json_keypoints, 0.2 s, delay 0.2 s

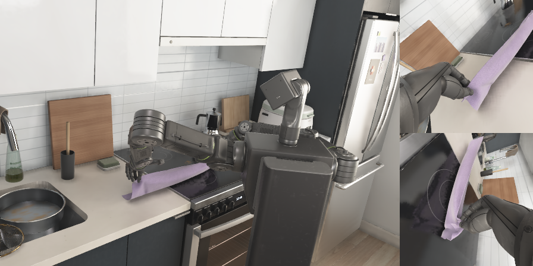R 604 173 1019, 49 18 -85, -38 92 -2, 0, tips 13 34 104, 18 46 106, 4 44 105, -11 39 102, -24 40 92. L 267 512 1012, 18 -3 -98, -91 -38 -15, 0, tips 12 -34 105, 18 -42 106, 4 -40 106, -11 -38 102, -24 -40 91. Camera -1170 345 1739, 94 -4 -33, 0 -99 11
{"right": {"points": [545.3, 151.5, 1121.3, 607.7, 164.1, 1019.0, 600.0, 182.5, 1018.5], "thumb": [13.3, 34.3, 104.2], "index": [18.3, 46.4, 105.7], "middle": [3.6, 44.0, 105.3], "ring": [-10.7, 38.5, 102.4], "little": [-23.5, 40.1, 92.1]}, "left": {"points": [245.7, 515.9, 1130.3, 258.0, 508.0, 1010.7, 276.2, 515.7, 1013.8], "thumb": [12.4, -33.5, 105.3], "index": [18.3, -42.4, 105.6], "middle": [3.6, -40.0, 105.7], "ring": [-10.7, -37.9, 102.4], "little": [-23.6, -40.2, 91.3]}}

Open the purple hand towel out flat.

{"right": {"points": [516.4, 123.0, 1086.1, 564.8, 120.8, 975.9, 556.0, 138.6, 973.4], "thumb": [13.7, 43.1, 100.6], "index": [17.3, 39.8, 103.6], "middle": [3.7, 41.0, 103.9], "ring": [-10.7, 38.4, 102.4], "little": [-23.5, 40.0, 92.1]}, "left": {"points": [203.3, 484.9, 1086.0, 214.3, 465.6, 967.7, 233.1, 472.0, 970.1], "thumb": [13.4, -47.3, 100.3], "index": [16.5, -34.7, 102.5], "middle": [3.7, -35.3, 103.2], "ring": [-10.7, -37.8, 102.4], "little": [-23.5, -40.2, 91.3]}}
